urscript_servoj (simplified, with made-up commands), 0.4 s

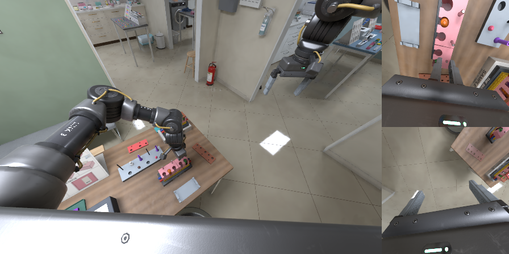R joints 126 34 -121 87 -84 30 136, 561 -338 1315, 0 0 -100, 0 100 0, 110. L joints 79 10 -114 98 -66 -14 124, 440 86 951, 1 0 -100, 80 61 0, 18. Torso joints 931. Base. Camera 126 2 1620, 62 3 -78, 4 -100 0
right: servoj([2.2042, 0.5932, -2.1039, 1.5123, -1.4599, 0.5209, 2.3783])
right: rq_move(0)
left: servoj([1.3837, 0.1785, -1.9825, 1.7088, -1.1510, -0.2477, 2.1676])
left: rq_move(214)
set_torso([0.931])
set_base([0.000, 0.000, 0.0000])

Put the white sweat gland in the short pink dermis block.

right: servoj([2.2051, 0.5930, -2.1041, 1.5118, -1.4608, 0.5214, 2.3777])
left: servoj([1.4152, 0.4263, -2.0048, 1.8521, -1.1245, -0.2671, 2.0462])
left: rq_move(207)
set_base([0.000, 0.000, -0.0003])
